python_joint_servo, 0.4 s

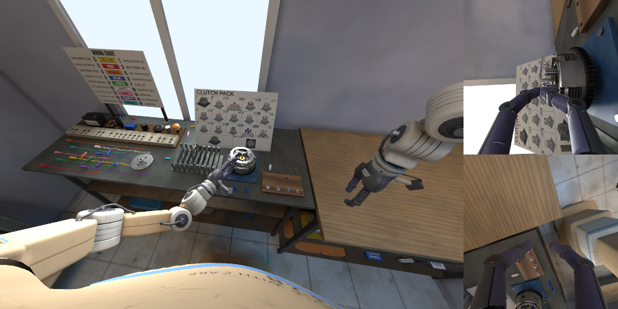R joints 111 46 -117 112 -73 8 -4, 362 -324 992, 0 0 -100, -92 39 0, 27, tips 0 -22 146, 0 22 146. L joints 27 19 -83 71 44 1 43, 504 54 915, 86 -50 -1, 0 1 -100, 0, tips 0 5 144, 0 -6 146. Torso joints 575. Base. Head 8 49. Camera 94 10 1441, 64 9 -76, 14 -99 0
right.servo_j([1.930, 0.809, -2.050, 1.958, -1.273, 0.138, -0.063])
right.gripper.move(0.027)
right.move_thumb(0.000, -0.022, 0.146)
right.move_index(0.000, 0.022, 0.146)
left.servo_j([0.478, 0.328, -1.455, 1.247, 0.766, 0.019, 0.753])
left.gripper.move(0.000)
left.move_thumb(0.000, 0.005, 0.144)
left.move_index(0.000, -0.006, 0.146)
torso.move(0.575)
base.move(0.000, 0.000, 0.000)
head.move(0.138, 0.859)

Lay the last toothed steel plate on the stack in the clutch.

right.gripper.move(0.028)
right.move_thumb(0.000, -0.021, 0.145)
left.servo_j([0.471, 0.314, -1.449, 1.229, 0.774, 0.026, 0.757])
left.move_thumb(0.000, -0.021, 0.127)
left.move_index(0.000, 0.034, 0.114)
head.move(0.135, 0.860)
